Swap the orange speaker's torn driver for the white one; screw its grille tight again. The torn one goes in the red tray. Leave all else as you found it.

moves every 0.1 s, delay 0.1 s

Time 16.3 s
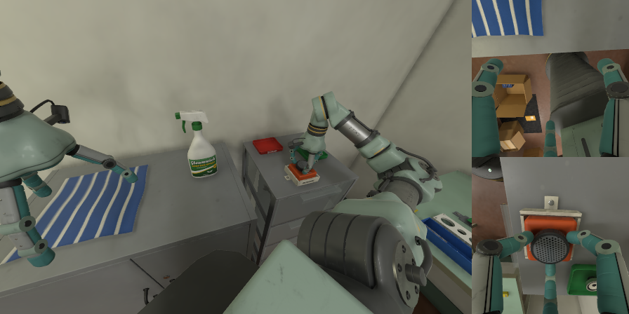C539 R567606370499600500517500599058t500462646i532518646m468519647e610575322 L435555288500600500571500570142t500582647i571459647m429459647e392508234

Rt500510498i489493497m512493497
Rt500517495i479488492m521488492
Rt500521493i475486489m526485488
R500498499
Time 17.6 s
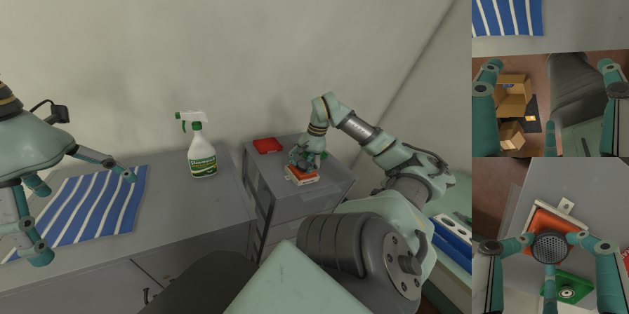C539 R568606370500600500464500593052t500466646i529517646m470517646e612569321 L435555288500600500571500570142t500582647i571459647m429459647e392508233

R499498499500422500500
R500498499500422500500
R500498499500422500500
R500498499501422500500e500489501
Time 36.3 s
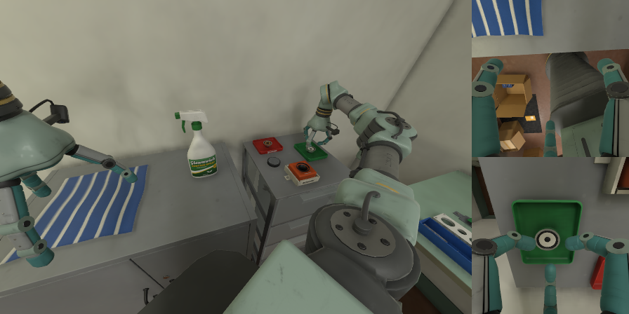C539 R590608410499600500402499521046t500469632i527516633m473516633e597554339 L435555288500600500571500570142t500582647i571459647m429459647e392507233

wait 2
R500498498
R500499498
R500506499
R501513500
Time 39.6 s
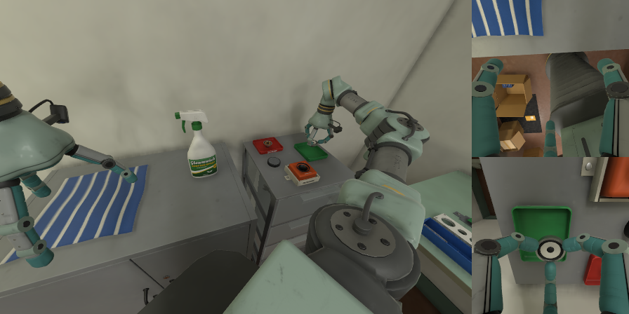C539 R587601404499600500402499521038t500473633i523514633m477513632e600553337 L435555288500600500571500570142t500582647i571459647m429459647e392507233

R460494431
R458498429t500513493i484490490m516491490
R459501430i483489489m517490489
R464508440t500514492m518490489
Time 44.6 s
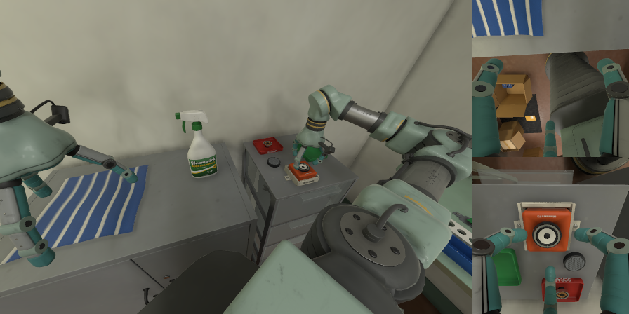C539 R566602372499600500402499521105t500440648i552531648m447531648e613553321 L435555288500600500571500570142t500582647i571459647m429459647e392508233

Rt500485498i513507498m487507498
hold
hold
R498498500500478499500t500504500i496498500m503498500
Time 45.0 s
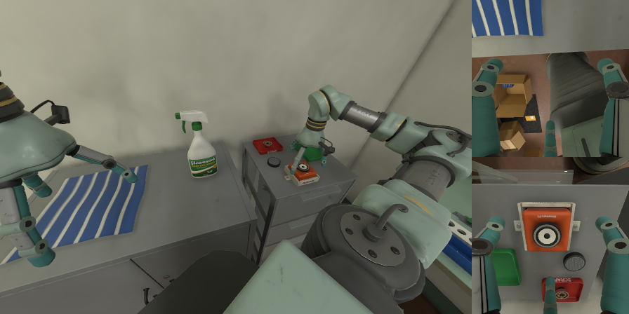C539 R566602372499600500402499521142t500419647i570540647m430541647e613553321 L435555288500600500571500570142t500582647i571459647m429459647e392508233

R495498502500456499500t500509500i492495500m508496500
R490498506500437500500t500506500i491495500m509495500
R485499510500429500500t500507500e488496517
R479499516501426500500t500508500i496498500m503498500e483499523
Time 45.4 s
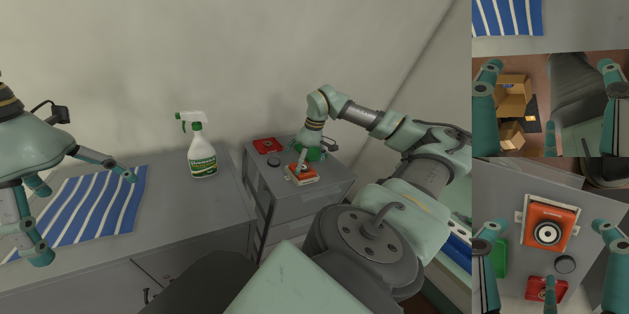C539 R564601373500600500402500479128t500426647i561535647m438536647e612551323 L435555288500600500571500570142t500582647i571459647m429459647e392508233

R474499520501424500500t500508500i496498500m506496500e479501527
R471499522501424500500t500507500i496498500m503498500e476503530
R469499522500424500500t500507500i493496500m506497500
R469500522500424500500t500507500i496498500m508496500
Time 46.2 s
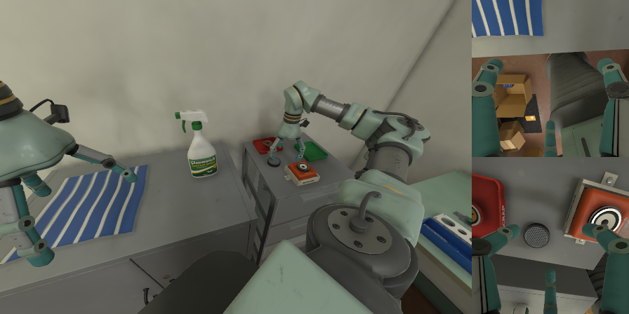C539 R548602385500600500511500401098t500443647i551529647m452528647e599553338 L435555288500600500571500570142t500582647i571459647m429459647e393507233

R487520509500424500500t500499500i496498500m503498500
R494518504500424500500t500499500i496498500
R497513501500427500500t500501500
R499507499501445501500i498499500
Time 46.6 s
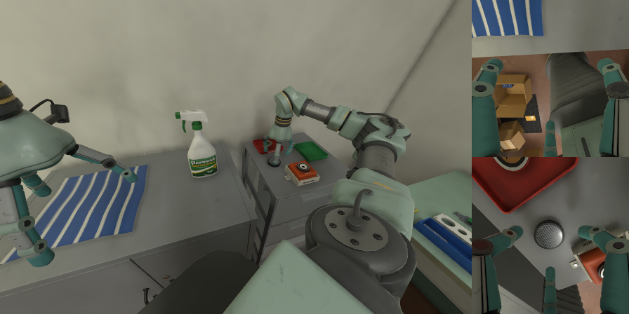C539 R543609389500600500584500446089t500446647i545526647m455526647e595556341 L435555288500600500571500570142t500582647i571459647m429459647e393507233

Ri496498500m504498500
Rt500509499i487493498m513493498
R500499499500495500500t500501500i501500500m500500499
Rt500499500i504502500m496502500
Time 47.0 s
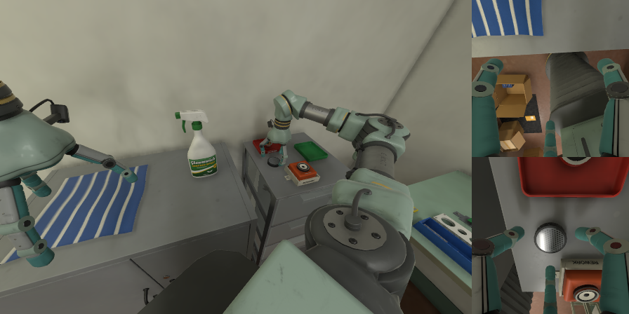C539 R543610389499600500598501481079t500450647i540523646m460523647e595556341 L435555288500600500571500570142t500582647i571459647m429459647e393507233

hold
hold
R500505498t500503500i498499500m502499500
R500512498t500504500i494497500m506497500
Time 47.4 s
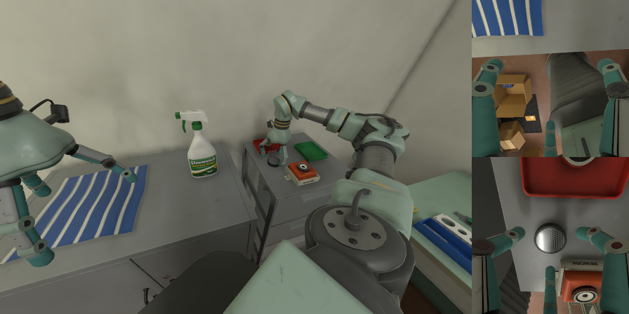C539 R543610389500600500598500482084t500450647i544525646m456525647e595556341 L435555288500600500571500570142t500582647i571459647m429459647e393507233

R500517498t500503500i497498500m503498500
R500518498t500504500i495497500m505497500
R500513498t500511498i488493498m512493498
Rt500503500i496498500m504498500
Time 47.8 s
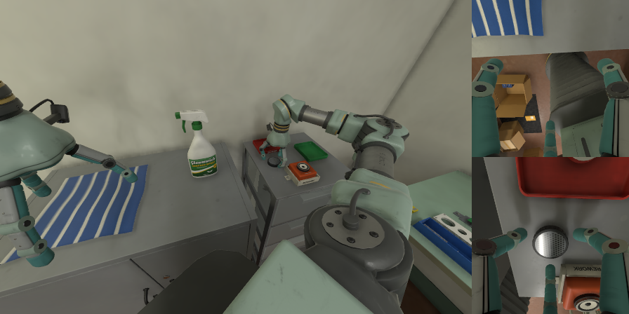C539 R543615389500600500598500482073t500455647i538522646m462522647e595556341 L435555288500600500571500570142t500582647i571459647m429459647e393507233

Rt500498500i503502500m497502500
Rt500503501i498499501m502499501
R500498499t500511500
Rt500506500i497498500m503498500
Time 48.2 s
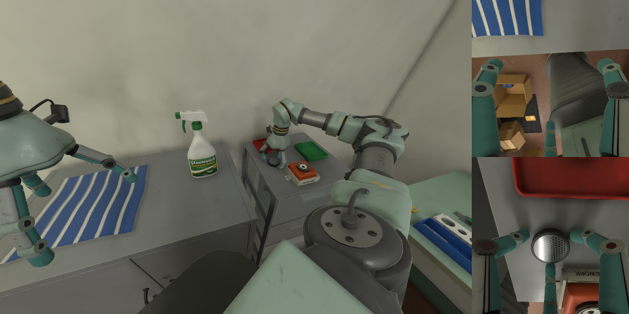C539 R543617389500600500598500482067t500458647i536521646m465521646e595556341 L435555288500600500571500570142t500582647i571459647m429459647e393507233

Rt500505499i493496499m508495499
Rt500509497i485491495m516491495
Rt500516495i478487492m522487492
Rt500516495
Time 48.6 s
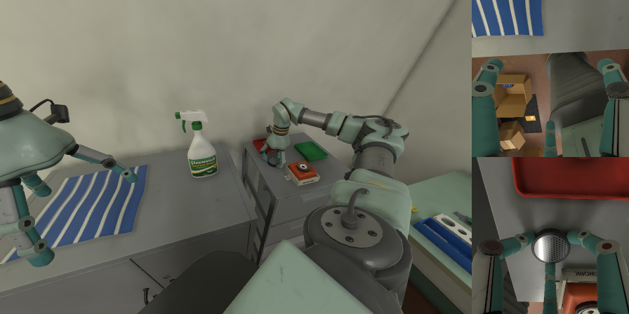C539 R543617389500600500598500482053t500465646i531517646m470517646e595556341 L435555288500600500571500570142t500582647i571459647m429459647e393507233

Rm520489492
hold
hold
R500490499500483500500
R500480498500466500500
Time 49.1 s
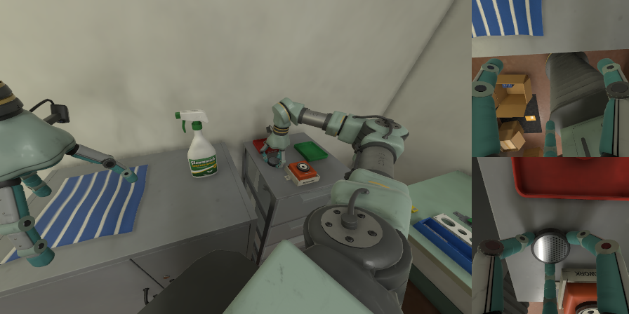C539 R543617389500600500598500482052t500466646i530517646m470516646e595556341 L435555288500600500571500570142t500582647i571459647m429459647e393507233

R502463497501451500500
R506450493501444500500
R519451484501442500500
R532461473500441500500
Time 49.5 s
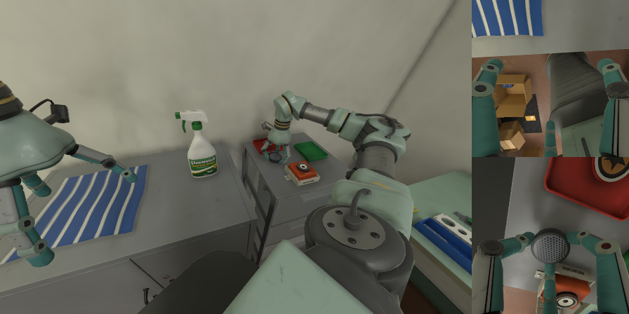C539 R544607389500600500596500529052t500466646i530517646m470516646e596555340 L435555288500600500571500570142t500582647i571459647m429459647e393507233

R545476463500441499500e537488464
R551487458500440499500e541489455
R552496457500440500500e540489450
R547501461499442500500e534491454
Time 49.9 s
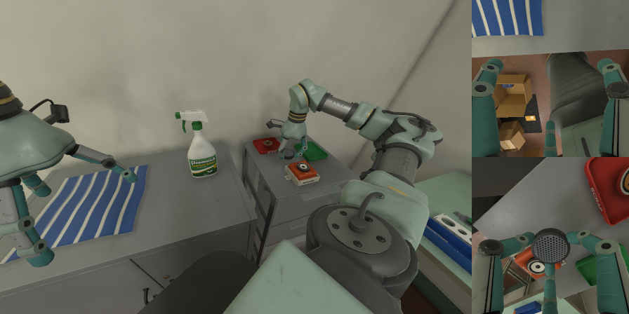C539 R556599379500600501561499579052t500466646i530517646m470516646e608551328 L435555288500600500571500570142t500582647i571459647m429459647e393507233

R533505471499451500500e523492466
R519505482499462500500
R509507491500470500500
R504507495500475500500
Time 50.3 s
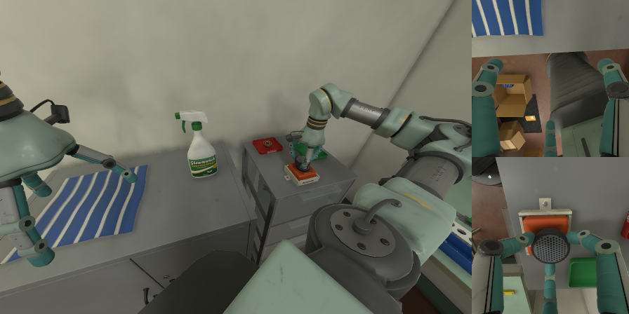C539 R567601371499600500516500599052t500466646i530517646m470516646e614549319 L435555289500600500571500570142t500582647i571459647m429459647e392507234

R503507497500477500500e501486496
R502505497500483500500i480487492m520490492e499486499
R501502498500489500500e498488501
hold
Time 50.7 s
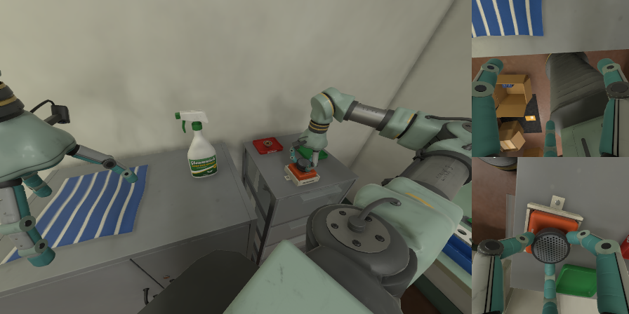C539 R568603370500600500493500600052t500466646i531516646m471516646e615545318 L435555288500600500571500570142t500582647i571459647m429459647e392507233

hold
hold
hold
hold
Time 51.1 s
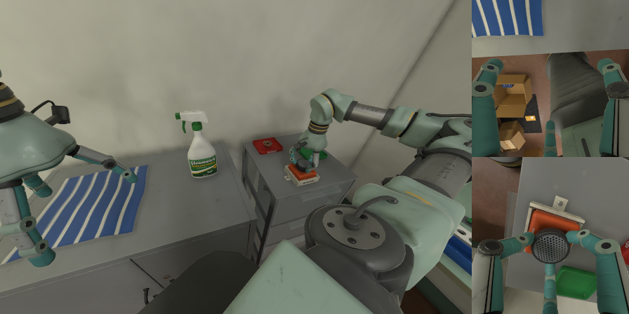C539 R568604370499600500490500599052t500466646i531516646m471517646e615545318 L435555288500600500571500570142t500582647i571459647m429459647e392508233

R501500498
R501502498
R500503498
R500504499
R500503499500504500500
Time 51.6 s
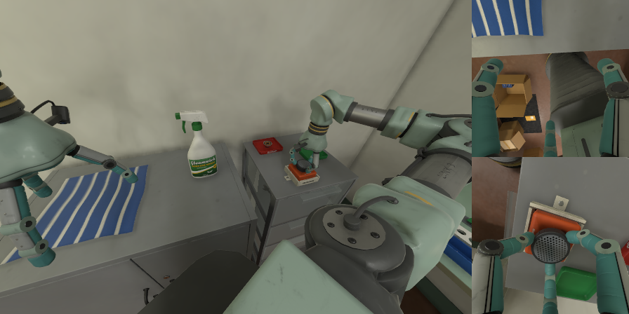C539 R568605370499600500490500599052t500466646i531516646m471517646e615545318 L435555288500600500571500570142t500582647i571459647m429459647e392508233

R500502499500522500500
R500500499500544500500
R500499498500562500500i479490492m518489493e499509503
R500499498500572500500
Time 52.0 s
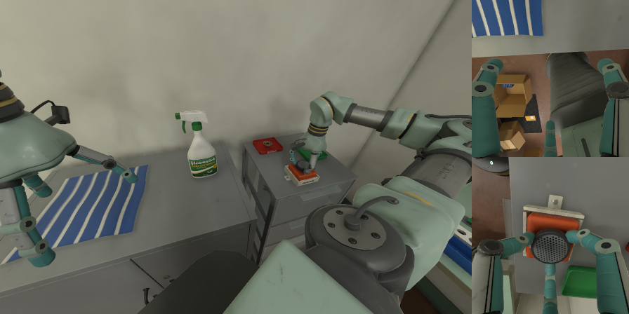C539 R568606370499600500523500597052t500466646i531516646m471516646e615546318 L435555288500600500571500570142t500582647i571459647m429459647e392508234

R500499498500576500500
R500499499500577500500
R500499499500578500500e499510503
R500499499500578500500
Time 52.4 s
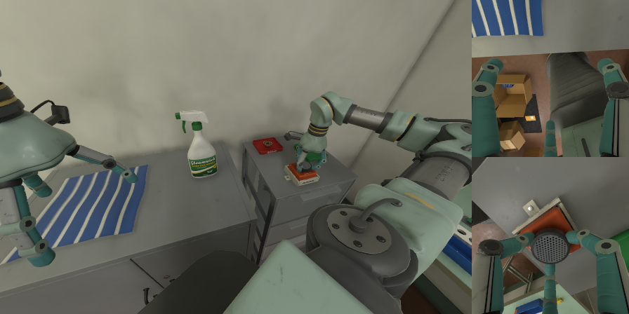C539 R568606370500600500580500561052t500466646i531516646m471516646e615547318 L435555289500600500571500570142t500582647i571459647m429459647e392508234

R500499499500578500500
R500499499500578500500e499510503
R499499499500577500500
R499499499500577500500
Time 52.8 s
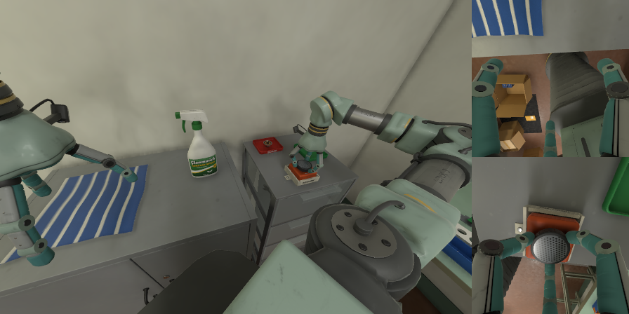C539 R568605370500600500597500474052t500466646i531516646m471516646e615550318 L435555289500600500571500570142t500582647i571459647m429459647e393507234

R500499499500577500500e499511504
R500499499500578500500
R500498499500578500500
R500499499500578500500e499511502 Le501500502
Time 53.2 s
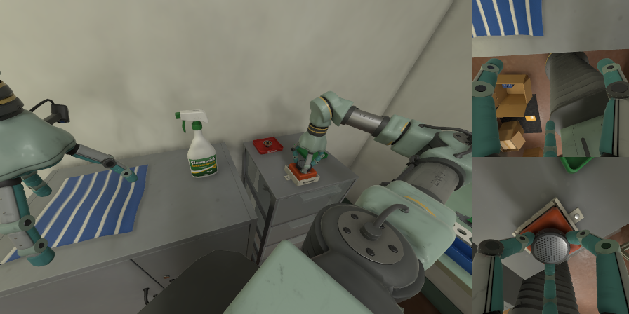C539 R568606370500600500549500413052t500466646i531516646m471516646e615554319 L435555289500600500571500570142t500582647i571459647m429459647e393507234

R500499499500578500500
R500499498500578501500
R500498498500578500500e498511502
R500499498500578500500
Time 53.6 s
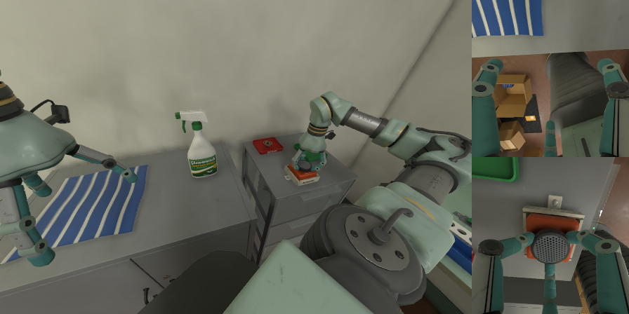C539 R568606371500600500480500402052t500466646i531516646m471516646e615556319 L435555289500600500571500570142t500582647i571459647m429459647e393507233

R500499499500578500500
R500499499500577500500e498512502
R500498499500577500500
R500498498500577500500
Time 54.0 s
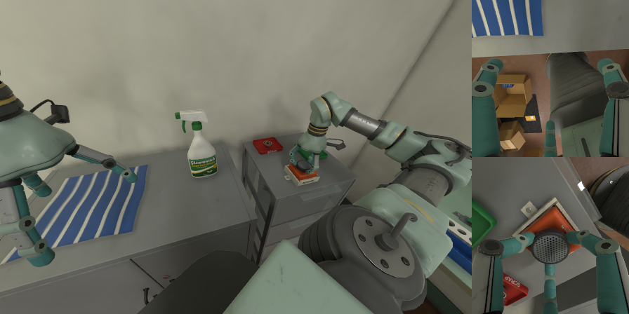C539 R568606370500600500411500455052t500466646i531516646m471516646e614560319 L435555288500600500571500570142t500582647i571459647m429459647e392507233

R500499498500578500500
R500499498500578500500e497512503
R500499498500578500500
R500499498500578500500
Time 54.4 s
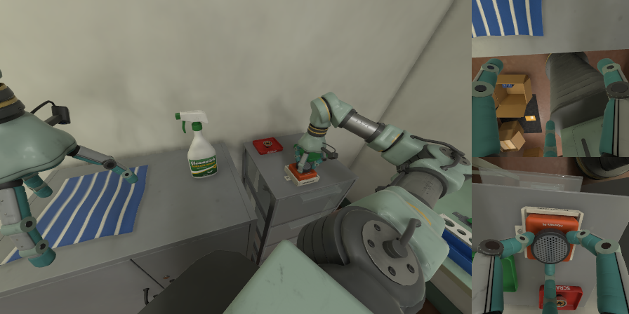C539 R568606370500600500403500524052t500466646i530516646m470516646e614562319 L435555288500600500571500570142t500582647i571459647m429459647e392508233

R500498498500578500500e496513504
R500498499500576500500
R500498499500567500500
R500498499500556500500
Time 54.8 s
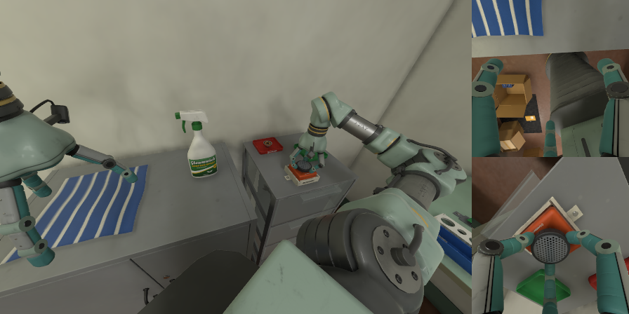C539 R568606370500600500457500590052t500466646i531516646m470516646e613567320 L435555288500600500571500570142t500582647i571459647m429459647e392507233

R500498499500548500500e495513504
R500498499500540500500t500510497i487492496m513493496
R500498499500528500500t500502499i497498499m503498499
Rt500499500i501501500m499500500
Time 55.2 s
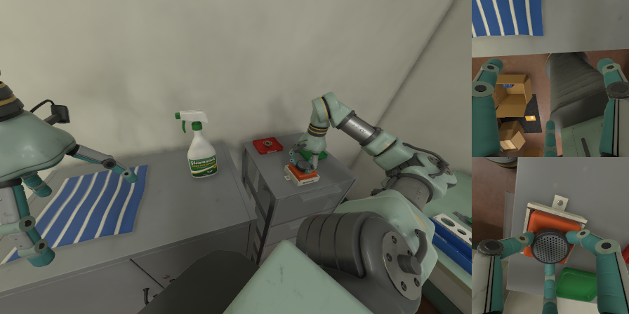C539 R568606370500600500498500600053t500465646i531516646m470516646e612570321 L435555288500600500571500570142t500582647i571459647m429459647e392507233

Rt500498500i502502500m498501500
Rt500497500i502502500m497502500
R500499498t500495500i504503500m495503500
Rt500494500i505504500m494504500
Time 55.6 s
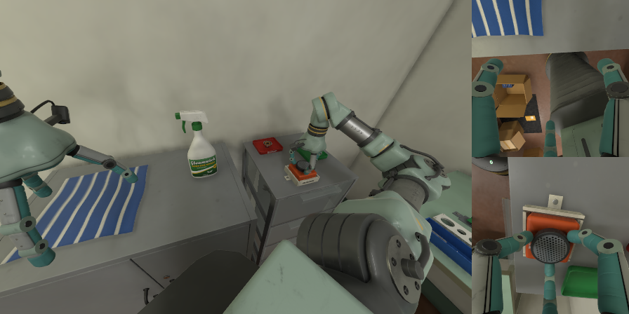C539 R568606371500600500507500600059t500462646i533518646m467518646e611572321 L435555288500600500571500570142t500582647i571459647m429459647e392507233

hold
Rm497503500
hold
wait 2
R500497499500492500500
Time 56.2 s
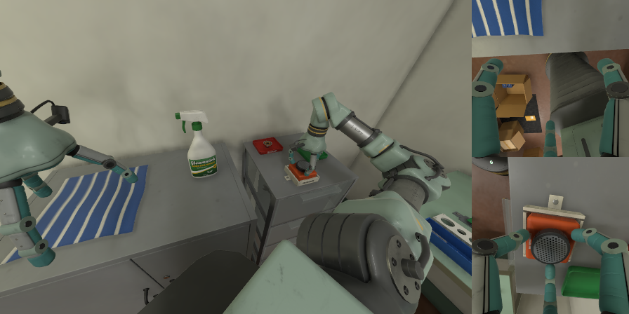C539 R568606370500600500507500600071t500457646i538521646m462522646e611572321 L435555288500600500571500570142t500582647i571459647m429459647e392507233

R500496499500482500500
R500495499500464500500
R500496498500447500500
R500497498501435500500e506480496
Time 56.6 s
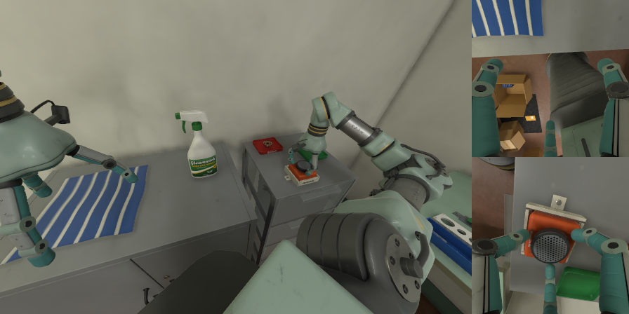C539 R568606370500600500492500600071t500457646i538521646m462522646e612571321 L435555288500600500571500570142t500582647i571459647m429459647e392507233

R500498498501428500500
R499498499501426500500
R499498499500425500500
R499498499500425500500
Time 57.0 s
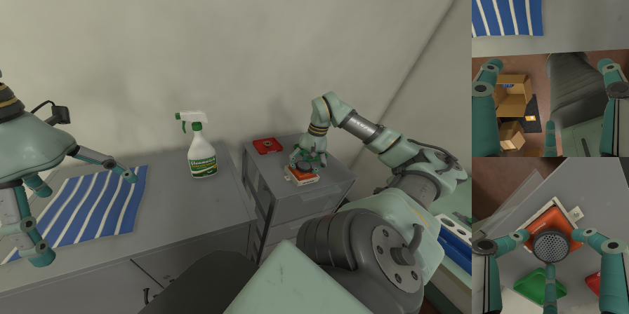C539 R568606370500600500430500571071t500457646i538521646m462522646e614565320 L435555288500600500571500570142t500582647i571459647m429459647e392508233

R500499499500425500500
R500499498500425500500e501489500
R500498498500425500500
R500498498500425500500
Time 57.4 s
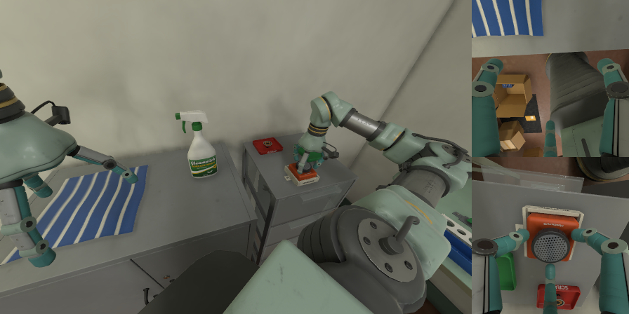C539 R568606370500600500400500501071t500457646i538521646m462522646e614560319 L435555288500600500571500570142t500582647i571459647m429459647e392508233

R500498499501425500500e500492500
R500498499501425500500
R500498499501425500500
R500498498500424500500
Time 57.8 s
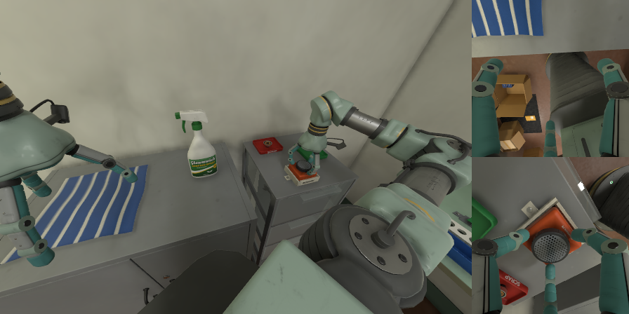C539 R568605370500600500435500424071t500457646i538521646m462522646e615556319 L435555288500600500571500570142t500582647i571459647m429459647e392507233

R500499498500424500500e500492501
R500499498500424500500
R500499499501425500500
R500498499501425500500
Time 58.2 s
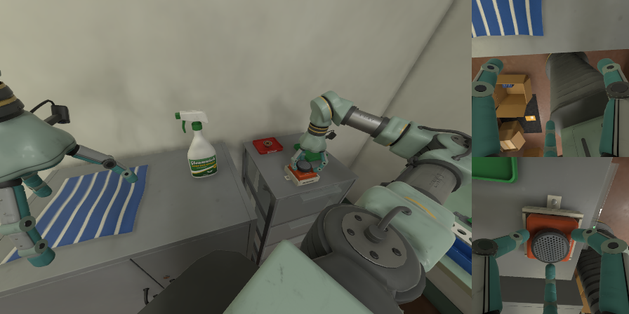C539 R568605370500600500509500400071t500457646i538521646m462522646e615554318 L435555288500600500571500570142t500582647i571459647m429459647e392507233

R500498499501425500500e499492501
R500498498500425500500
R500498498500425500500
R500498498500425500500e499493501
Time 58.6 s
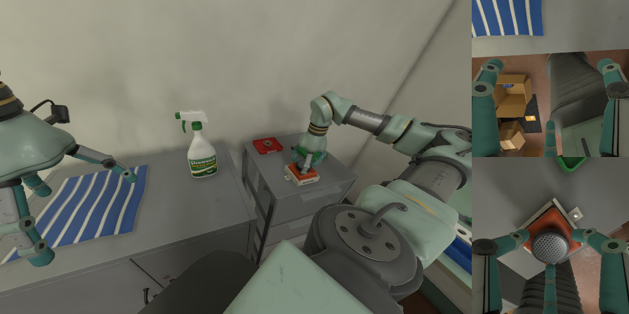C539 R568605370500600500576500435071t500457646i538521646m462522646e615550318 L435555288500600500571500570142t500582647i571459647m429459647e393507233

R500498499501424500500
R500499499501424500500
R500499499501424500500e498492502
R500499498500425500500
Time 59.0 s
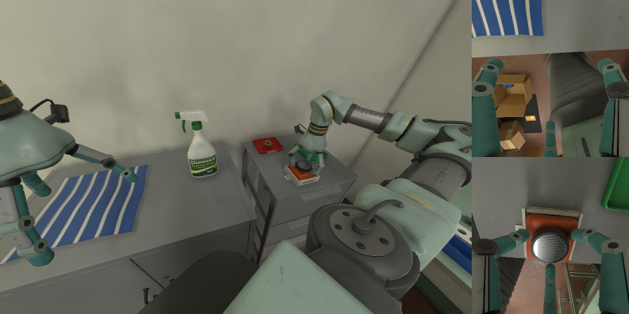C539 R568605370500600500600500508071t500457646i538521646m462522646e615548318 L435555288500600500571500570142t500582647i571459647m429459647e393507233

R500498498500425500500
R500498498500425500500e498493502
R500498499500425500500
R500498499501424500500
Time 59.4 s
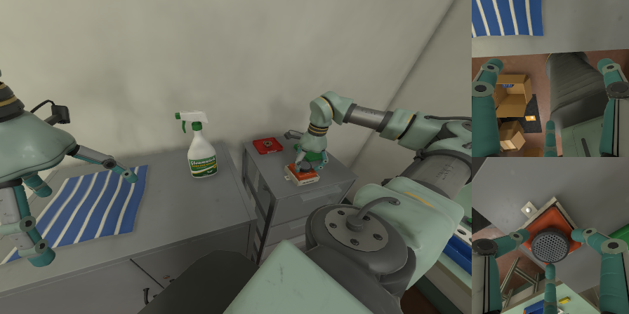C539 R568605370500600500565500576071t500457646i538521646m462522646e615545318 L435555288500600500571500570142t500582647i571459647m429459647e392507233

R500498499501427500500i499500500m501500500e499493500
R500499498501443500500t500504500i494497500m506497500
R500499498500461500500t500500501i500500501m500500501
R501499498500476500500t500506499i494497499m506496499e497486501
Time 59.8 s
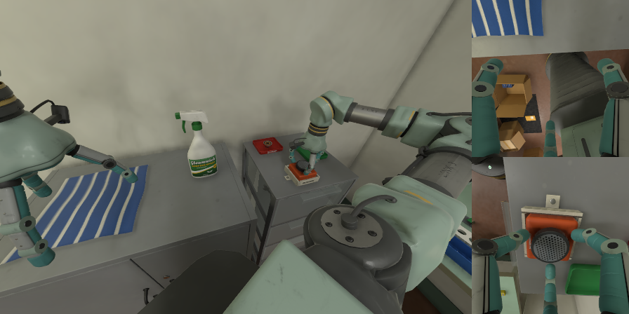C539 R568605370500600500506500600069t500457646i536521646m463521646e615543317 L435555288500600500571500570142t500582647i571459647m429459647e392507233

R501499498500484500500t500499500i502501500m498501500e493469501
R500498499500489500500e489458502
R498498499500493500500i503502501
hold
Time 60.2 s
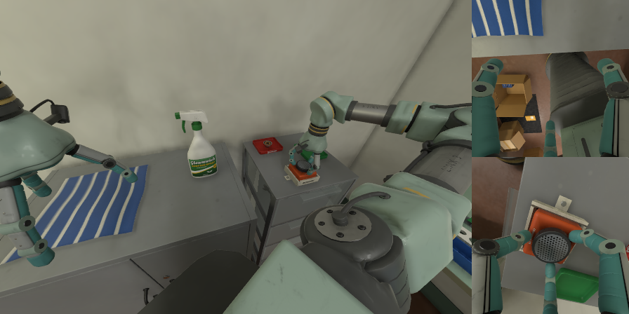C539 R568605370500600500483500599066t500459646i535520646m464521646e614536317 L435555288500600500571500570142t500582647i571459647m429459647e392507233

hold
Rt500507500i494497500m506497500
Rt500503500i498499500m502499500
Rt500507499i491494498m509495499
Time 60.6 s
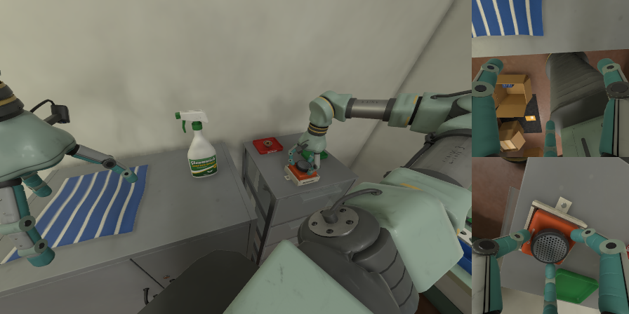C539 R568605370500600500480500598063t500461647i534520647m465520646e612532317 L435555289500600500571500570142t500582647i571459647m429459647e393507233

Rt500505500i495497500m504497500
Rm504498500
Rt500504499i496498499m505497499
Rt500511496i486492495m515491495
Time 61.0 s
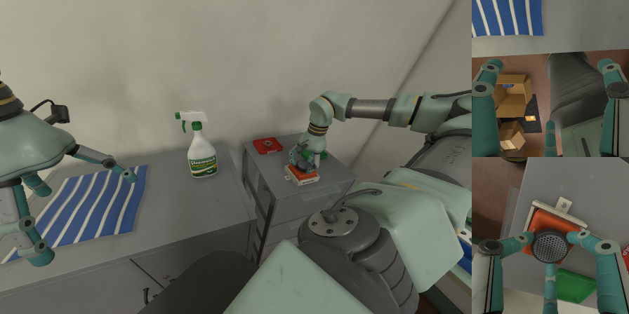C539 R568605370500600500480500598054t500465646i530517646m470518646e612532317 L435555289500600500571500570142t500582647i571459647m429459647e393507233

Rt500518493i477486490m523486490
Rt500519493i476486489m524486489
Rm524486490
Ri477487490
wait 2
R500498498500521500500
R500498498500543500500
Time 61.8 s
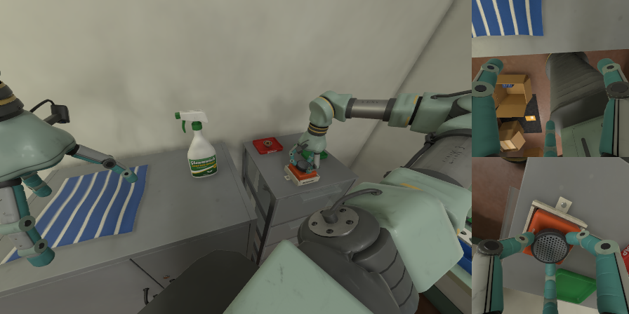C539 R568605370500600500483500599052t500466646i529517646m470517646e612532317 L435555288500600500571500570142t500582647i571459647m429459647e392507233

R500498498500562500500
R500498499500570500500e501508502
R500499499500573500500
R500499499500574500500
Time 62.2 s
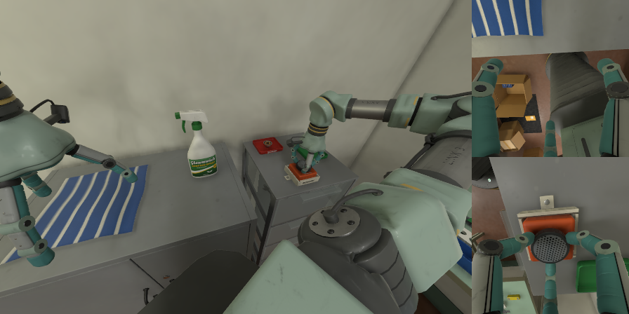C539 R568605370500600500539500592052t500466646i529517646m470518646e612532317 L435555288500600500571500570142t500582647i571459647m429459647e392507233

R500499498500574500500e502511502
R500498498500575500500
R500498498500575500500
R500499498500575500500
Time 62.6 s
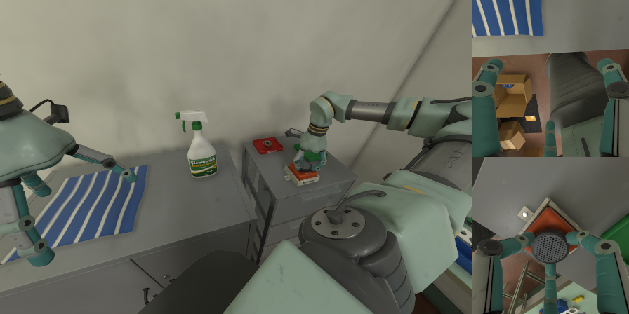C539 R568605370500600500592500539052t500466646i529517646m471518646e613535317 L435555288500600500571500570142t500582647i571459647m429459647e393507233

R500499499500574500500e501509502
R500499498500574500500
R500498499499575500500
R500498499500575500500e501510502
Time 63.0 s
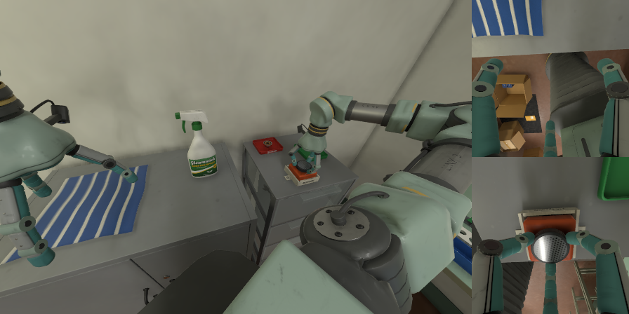C539 R568605370500600500589500455052t500466646i530517646m471518646e614538317 L435555288500600500571500570142t500582647i571459647m429459647e392507233

R500498499500575500500
R500499498500575500500
R500499498500575500500e500511503
R500499499500575500500
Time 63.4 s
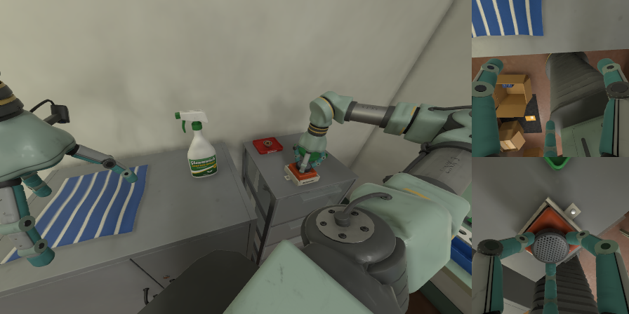C539 R568605370500600500541500409052t500466646i529517646m471518646e614540317 L435555288500600500571500570142t500582647i571459647m429459647e392507233

R500499499500574500500
R500498499500574500500e500511503
R500498499500574500500
R500499499500575501500
